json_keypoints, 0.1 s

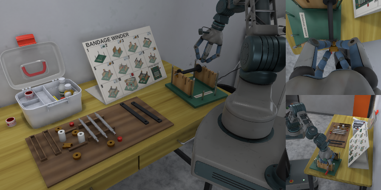R 356 -511 146, 24 14 -96, 26 -96 -7, 28, tips 0 -23 157, 24 0 157, 0 24 157, -24 0 157. Base. Camera 32 637 624, 44 -73 -52, -86 -52 0
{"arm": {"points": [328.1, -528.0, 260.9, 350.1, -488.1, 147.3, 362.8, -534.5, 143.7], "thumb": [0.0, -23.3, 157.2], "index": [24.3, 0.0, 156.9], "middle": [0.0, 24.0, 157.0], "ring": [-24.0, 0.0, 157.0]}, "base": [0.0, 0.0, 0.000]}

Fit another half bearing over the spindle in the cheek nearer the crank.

{"arm": {"points": [326.8, -527.7, 254.5, 351.7, -494.8, 140.7, 360.3, -526.2, 138.2], "thumb": [0.0, -19.9, 155.6], "index": [19.2, 0.0, 155.5], "middle": [1.0, 18.0, 154.8], "ring": [-17.4, 0.0, 154.2]}, "base": [-0.1, 0.0, 0.000]}
